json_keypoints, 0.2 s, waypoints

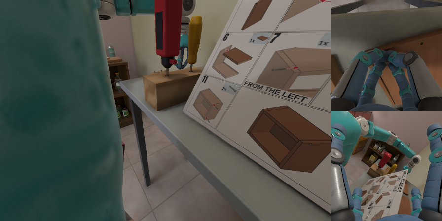R 341 -78 412, -40 91 -7, 90 37 -25, 126, tips 0 -73 123, 72 0 123, 0 72 123, -72 0 123. L 471 539 37, 1 0 -100, 71 70 0, 0, tips 0 6 123, 5 0 122, 0 -8 123, -9 0 123. Base. Head 60 33. Camera 122 77 160, 43 73 -54, 86 -51 0
{"right": {"points": [389.0, -188.1, 420.3, 275.9, -105.4, 430.2, 406.7, -51.1, 394.3], "thumb": [0.0, -72.5, 123.2], "index": [72.4, 0.0, 123.3], "middle": [0.0, 72.4, 123.3], "ring": [-72.4, 0.0, 123.3]}, "left": {"points": [470.6, 539.7, 157.0, 478.7, 546.5, 37.0, 464.3, 532.3, 37.0], "thumb": [0.0, 5.8, 122.6], "index": [5.3, 0.0, 121.7], "middle": [0.0, -7.9, 123.2], "ring": [-9.1, 0.0, 122.7]}, "base": [0.0, 0.0, 0.000], "head": [1.040, 0.569]}

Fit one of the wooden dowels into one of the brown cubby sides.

{"right": {"points": [389.6, -187.5, 420.3, 276.5, -104.9, 430.2, 407.3, -50.6, 394.1]}, "left": {"points": [470.2, 539.1, 147.6, 477.8, 546.1, 27.7, 463.6, 532.1, 27.6], "thumb": [0.0, -20.8, 100.8], "index": [-22.6, -3.0, 97.8], "middle": [-1.0, 31.1, 84.3], "ring": [27.9, -2.0, 88.7]}, "base": [0.2, 0.0, 0.000], "head": [1.037, 0.570]}
